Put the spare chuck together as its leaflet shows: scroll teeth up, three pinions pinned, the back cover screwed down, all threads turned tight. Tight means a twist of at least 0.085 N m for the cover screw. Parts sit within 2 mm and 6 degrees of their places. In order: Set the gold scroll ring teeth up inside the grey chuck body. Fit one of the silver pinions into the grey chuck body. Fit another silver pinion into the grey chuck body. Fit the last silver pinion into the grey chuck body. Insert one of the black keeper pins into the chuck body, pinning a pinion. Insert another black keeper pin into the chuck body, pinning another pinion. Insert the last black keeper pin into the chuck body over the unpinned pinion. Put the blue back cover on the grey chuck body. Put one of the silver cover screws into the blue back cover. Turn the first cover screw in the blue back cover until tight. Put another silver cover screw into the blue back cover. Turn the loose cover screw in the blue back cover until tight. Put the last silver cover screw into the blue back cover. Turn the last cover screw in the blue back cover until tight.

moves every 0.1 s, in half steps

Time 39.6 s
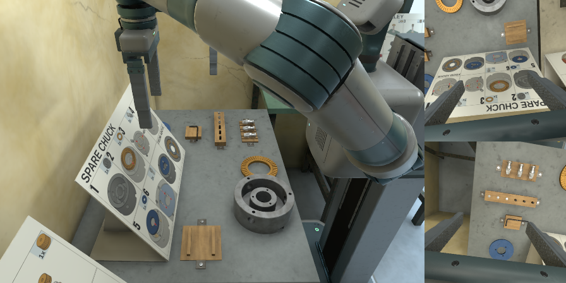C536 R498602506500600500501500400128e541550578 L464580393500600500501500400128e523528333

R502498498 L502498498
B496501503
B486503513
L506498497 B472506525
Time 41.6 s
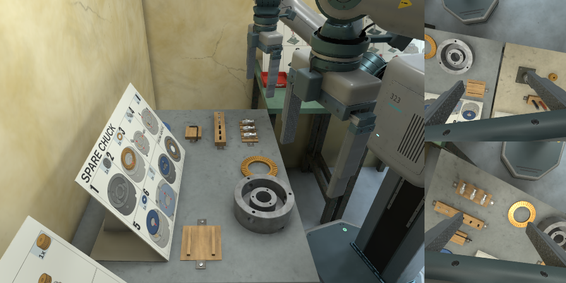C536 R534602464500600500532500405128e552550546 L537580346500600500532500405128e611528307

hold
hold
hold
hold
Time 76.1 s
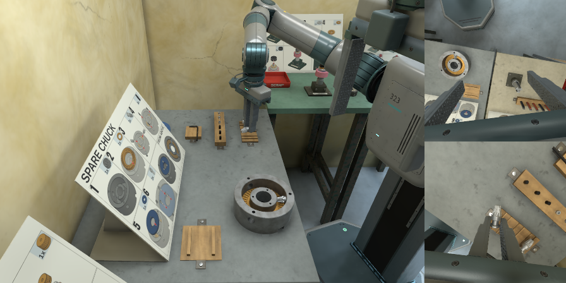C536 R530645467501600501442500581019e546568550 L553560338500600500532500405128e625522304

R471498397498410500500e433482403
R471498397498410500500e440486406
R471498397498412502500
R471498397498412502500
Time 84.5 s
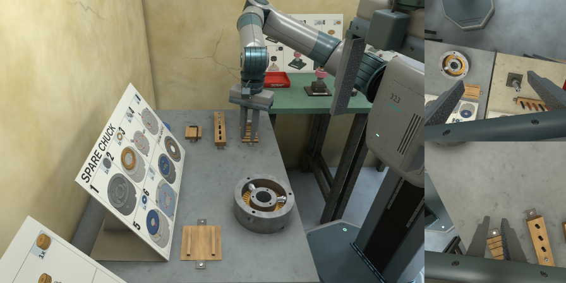C536 R528644457500600499415500552023e540565541 L553560338500600500532500405128e625522304

R530496627502588500500
R530498625502586500504e586538609
R530498625502586500500e592546606
R530498625502586500500e597554601
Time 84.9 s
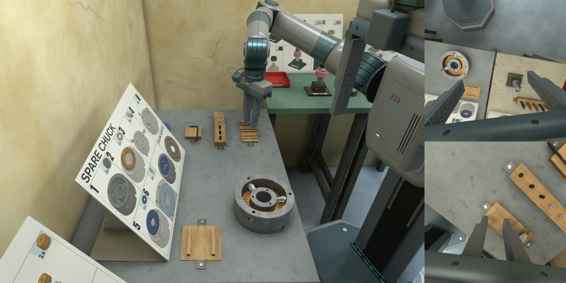C536 R532643478500600499449500586030e554572560 L553560338500600500532500405128e625522304

R529500619502584500500
R528506611502578500503
R522520584502560500500
R514530555502540500500
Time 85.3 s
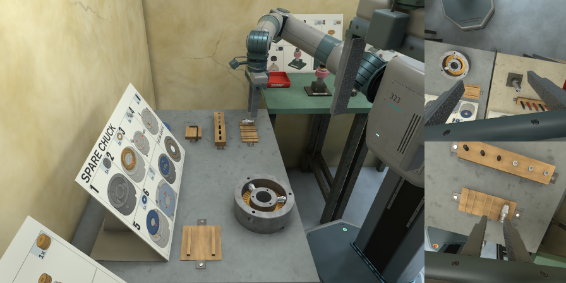C536 R536644496500600499490501600033e569583574 L553560339500600500532500405128e625522304

R508526527
hold
hold
hold
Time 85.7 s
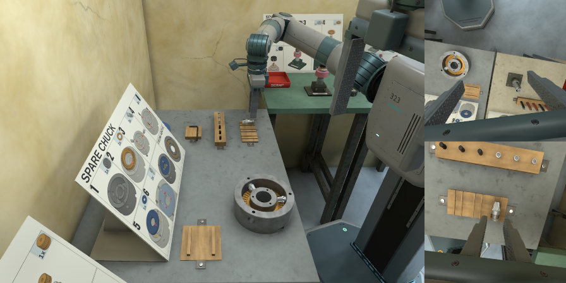C536 R536648499500600500499500600033e572586576 L553560338500600500532500405128e625522304

R502498500500500500500
hold
R502508498
R504526497
R504542497
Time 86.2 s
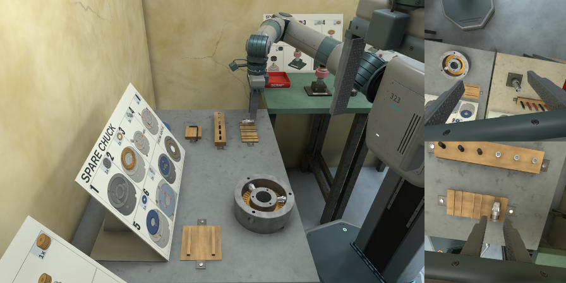C536 R536649499500600500499500600033e572586576 L553560338500600500532500405128e625522304

R504552497
R504546497
hold
R502512500
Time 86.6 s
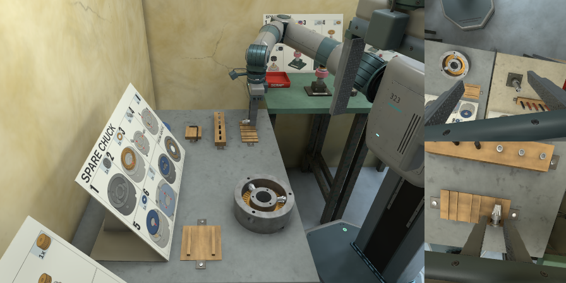C536 R537657499500600500499500600033e572588576 L553560338500600500532500405128e625522304

hold
hold
hold
R502498498500500500467
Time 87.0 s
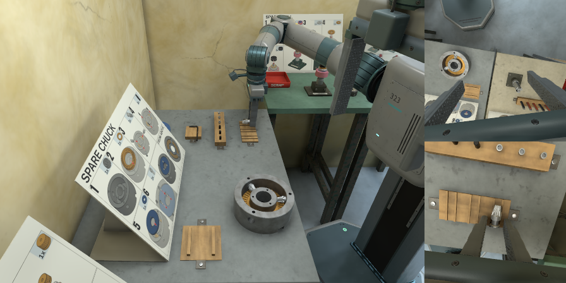C536 R536658499500600500499500600033e572589576 L553560338500600500532500405128e625522304

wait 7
R504496497
hold
hold
R502498498
R502498498
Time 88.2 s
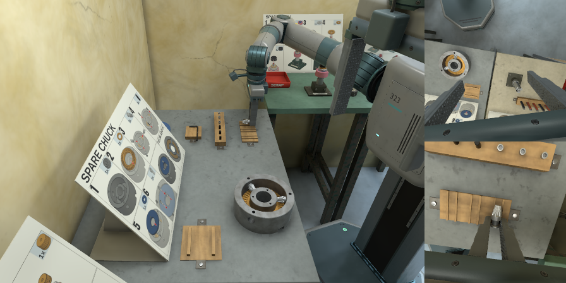C536 R537657499500600500499500600019e572589576 L553560338500600500532500405128e625522304

hold
hold
R502480498
R501458496
R500426486500490500500e489468492
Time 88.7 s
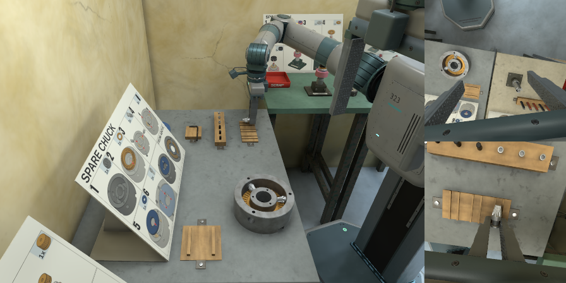C536 R536654499500600500499500600019e571588576 L553560338500600500532500405128e625522304

R498408472500476500500e475448477
R494416444500450500500
R488440419500428500500
R485466399500412500500
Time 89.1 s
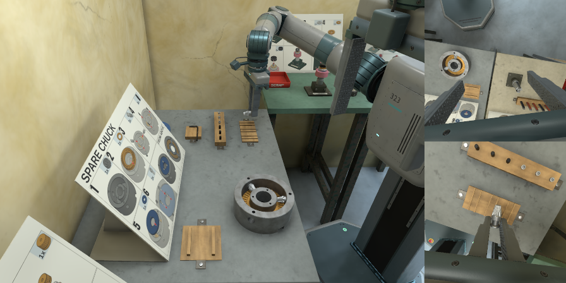C536 R535642490500600500471500596019e566579571 L553560338500600500532500405128e625522304

R484484389500406500500e411432414
R484492387498402500500e414440407
R486494387498402500500
R486494387498402500500
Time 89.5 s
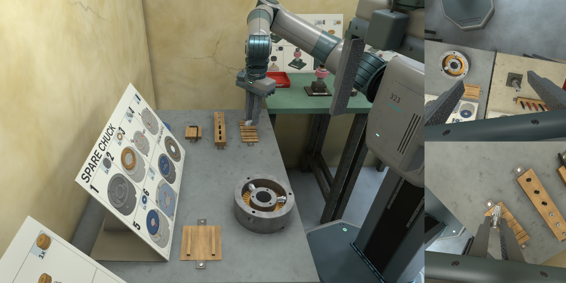C536 R532641472501600501426500567019e552569556 L553560338500600500532500405128e625522304

R486496387498402500500
R484496387498402500500e428474395
R484496387498402500500e434476394
R484496387498402500500
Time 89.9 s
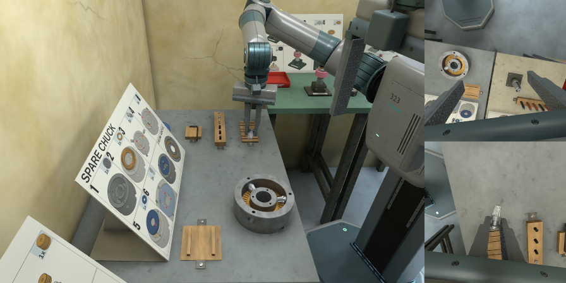C536 R530641454501600501402501519019e540564540 L553560338500600500532500405128e625522304

R484494389498400500500
R484496389498400500500
R484496389498400500500e450500392
R484496389498402500500
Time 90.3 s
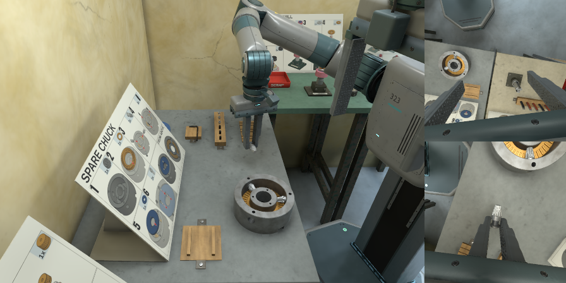C536 R527640436501600501406501465019e531563522 L553560338500600500532500405128e625522304

R484494387498402502500
R484494387498402502500
R484496389498402502500
R484496389498402500500e472518393
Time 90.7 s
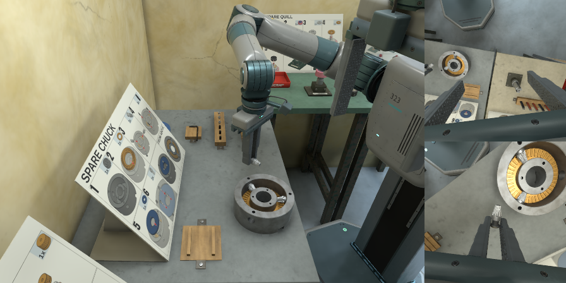C536 R524640418500600500438500421019e525564504 L553560338500600500532500405128e625522304

R484496389498400500500e478516390
R484496389498400500500
R484496389498400500500
R484496389500402500500
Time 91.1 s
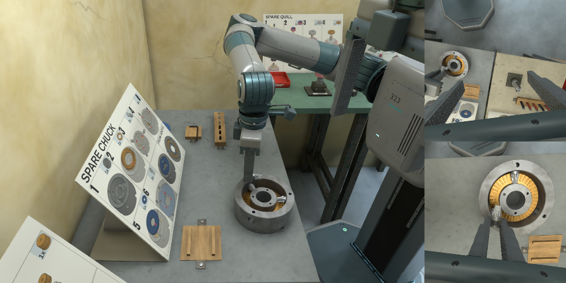C536 R521639400501600500489500401019e522567487 L553560338500600500532500405128e625522304

R484496389498402502500
R484496391498402502500
R484496391498400502500e506522390
R482496391498400500500e512520387
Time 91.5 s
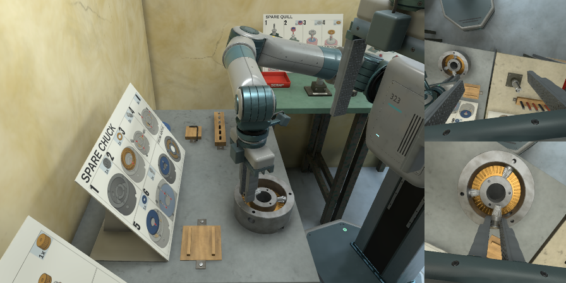C536 R519639382501600500542500409019e522571469 L553560338500600500532500405128e625522304

R482494391498402500500
R485496397498408500500
R487504411498418502500
R493528438498440502500
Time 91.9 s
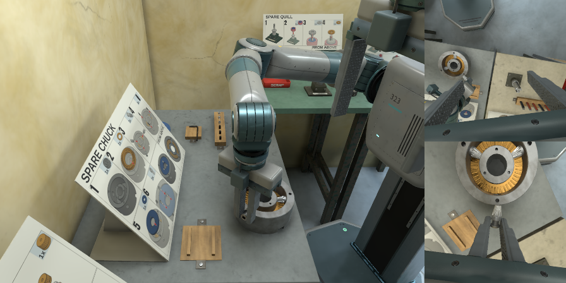C536 R517639367501600500578499437019e525574452 L553560338500600500532500405128e625522304

R497552466498462502500
R501564490
R502562502
R503542506
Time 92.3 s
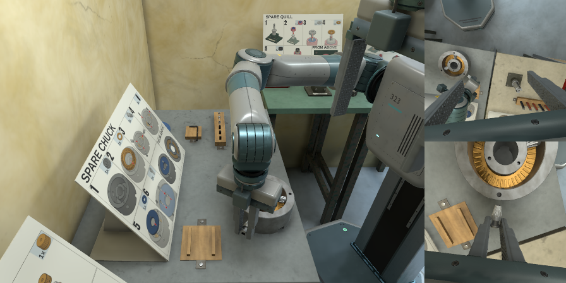C536 R516649363500600500587500451019e525580448 L553560338500600500532500405128e625522304

hold
hold
hold
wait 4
R501498506
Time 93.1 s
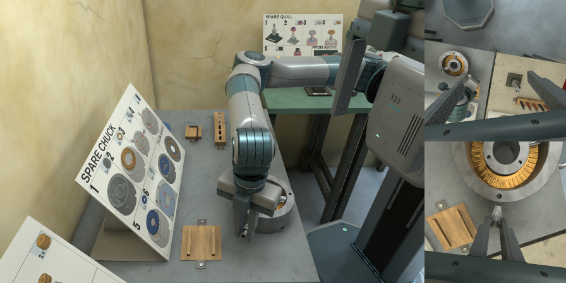C536 R516651363500600500587500450019e525581448 L553560338500600500532500405128e625522304

hold
hold
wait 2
R503498504
R503498508
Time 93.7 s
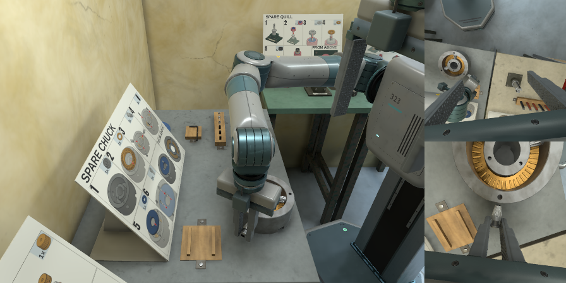C536 R516651363500600500587500450019e525581448 L553560338500600500532500405128e625522304

R506498513
R508496515
R509496517
R509496517
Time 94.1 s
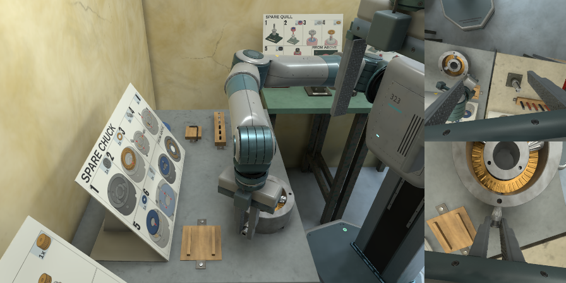C536 R517651365500600500587500450019e524581450 L553560338500600500532500405128e625522304

R509498517
R509498517
R510498515
R510498515
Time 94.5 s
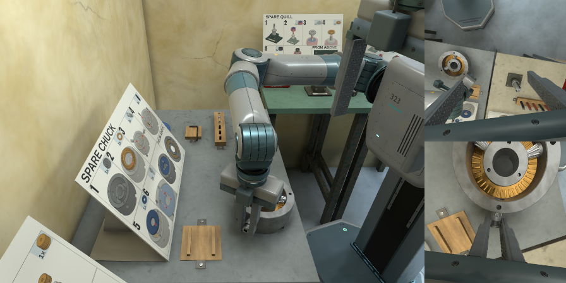C536 R518651367500600500587500450019e523581453 L553560338500600500532500405128e625522304

R510496515
R509496517
R509496517
R509498517
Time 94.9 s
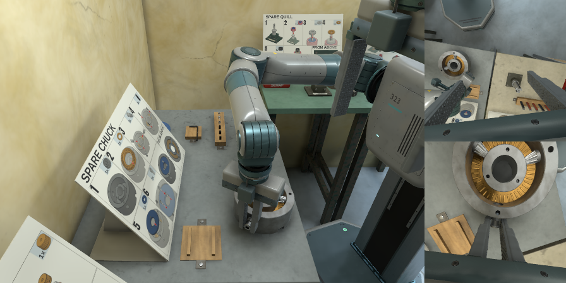C536 R519651369500600500587500450019e523581455 L553560338500600500532500405128e625522304

R508498513
hold
hold
R503498504
hold
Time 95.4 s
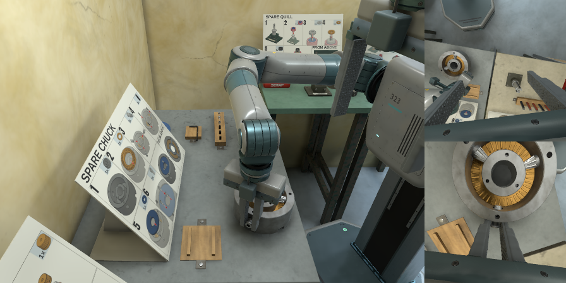C536 R520651371500600500587500450019e523581456 L553560338500600500532500405128e625522304

hold
R502498502500500500510
R502498502500500500508
hold
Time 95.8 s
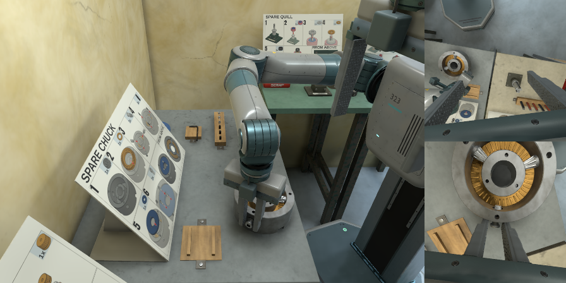C536 R520651371500600500587500450027e523581456 L553560338500600500532500405128e625522304

R500498502
R498498500
R495498491
R490498483
R486498476
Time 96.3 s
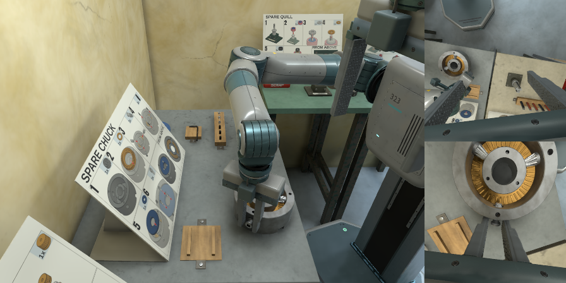C536 R519651370500600500587500450027e523581455 L553560338500600500532500405128e625522304

R486498476
hold
hold
hold
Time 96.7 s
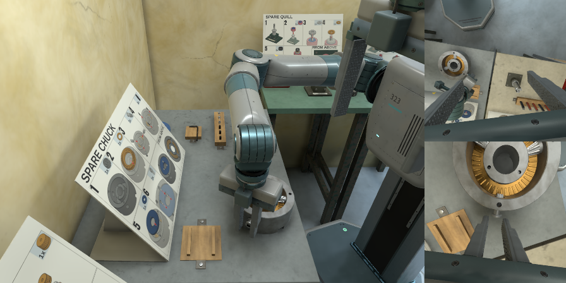C536 R518651366500600500587500450027e524581451 L553560338500600500532500405128e625522304

R500498502500500500481
hold
R502498502
hold
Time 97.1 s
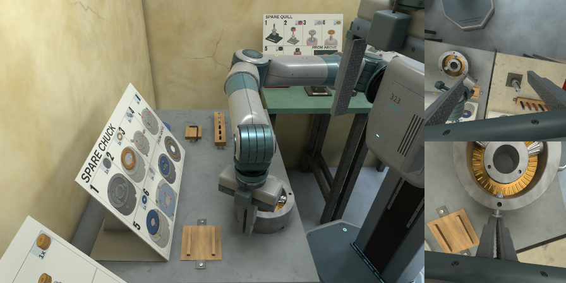C536 R518651366501600500587500450006e524581451 L553560338500600500532500405128e625522304

R503498506
R508498513
R513498522
R518498530
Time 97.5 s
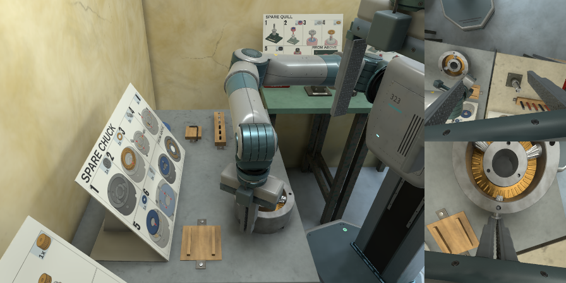C536 R519651368500600500587500450006e524581452 L553560338500600500532500405128e625522304

R519498532
R514498524
R508498515
R503498508500500500500
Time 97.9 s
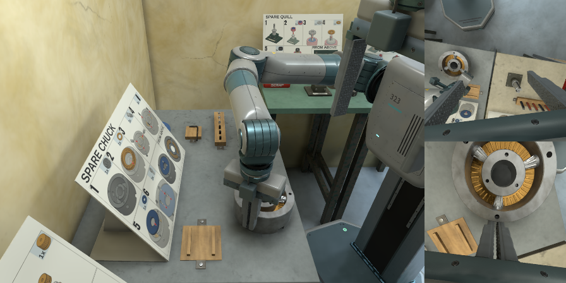C536 R520651371500600500587500450006e522581456 L553560338500600500532500405128e625522304

hold
hold
R497488496
R492476487
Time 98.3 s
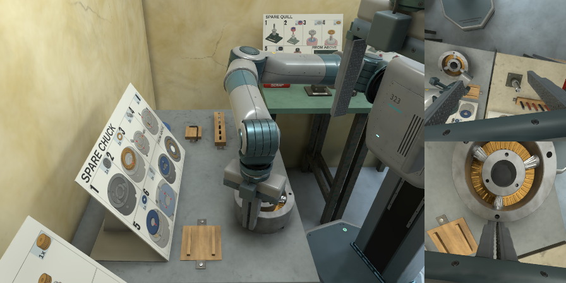C536 R520650371500600500587500450006e522581456 L553560338500600500532500405128e625522304

R490446489
R492426503500502500503
R494430541500506500500e499458538
R492448584500512500505e491464576
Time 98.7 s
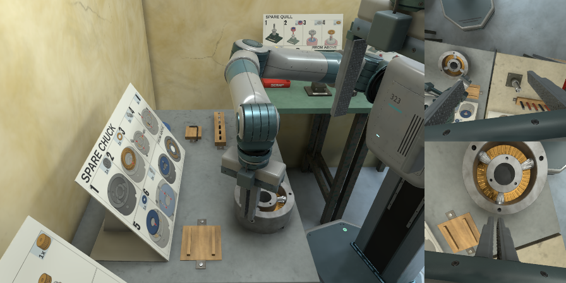C536 R519640372500600500586500449011e524576456 L553560338500600500532500405128e625522304

R487474621500518500500
R483492646500522500500
R482502658500524500500
R483504662500524500504
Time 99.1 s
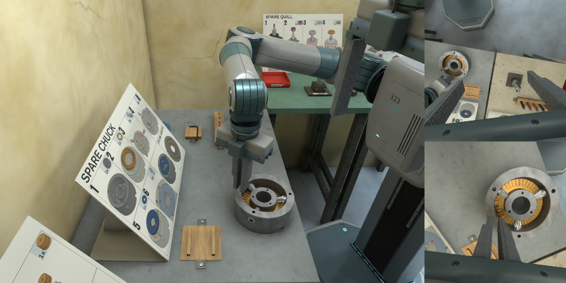C536 R515639394500600500579500439015e521573476 L553560338500600500532500405128e625522304

R483506662500524500500e504506655
R483506662502524500500e514506652
R483506664502524498500e522512650
R483506664502524498504e529518647
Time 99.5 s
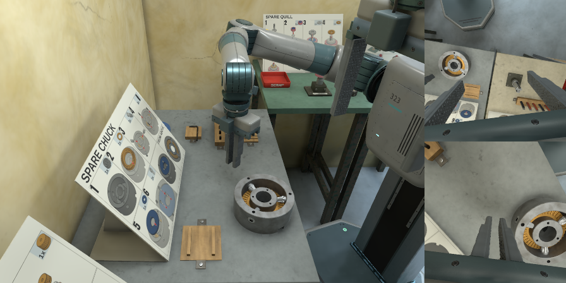C536 R512640420500600499571500429019e522574502 L553560338500600500532500405128e625522304

R483506662502524498500e537520646
R483506662502524500500e547516641
R485506660502524500500e554518638
R485506660502524500504e559522629
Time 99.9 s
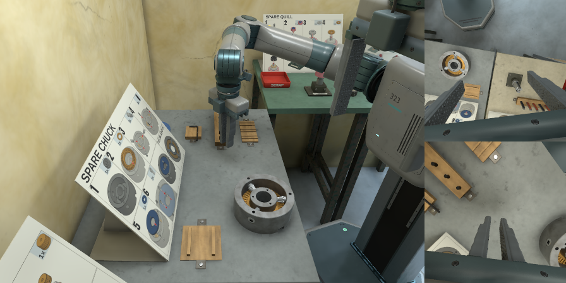C536 R508641446500600499561500420023e529577526 L553560338500600500532500405128e625522304

R484508654502522500500e562524620
R486514641502520500500e560526605
R491526604500514500500
R495534565500510500500
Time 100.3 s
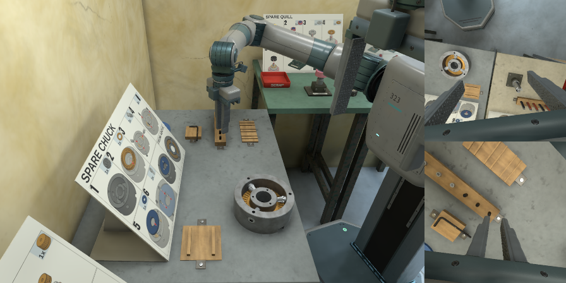C536 R506643466500600500552500415023e538581545 L553560339500600500532500405128e625522304

R498528531
hold
hold
hold
hold
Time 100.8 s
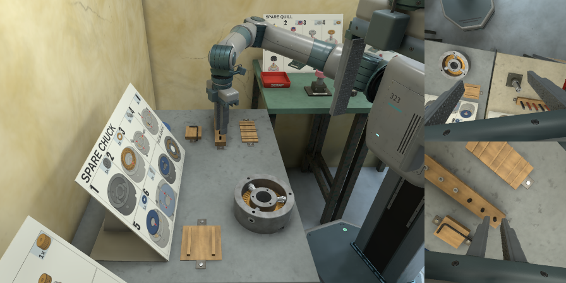C536 R505647470500600500551500414023e540583548 L553560338500600500532500405128e625522304

hold
hold
R503498495
hold
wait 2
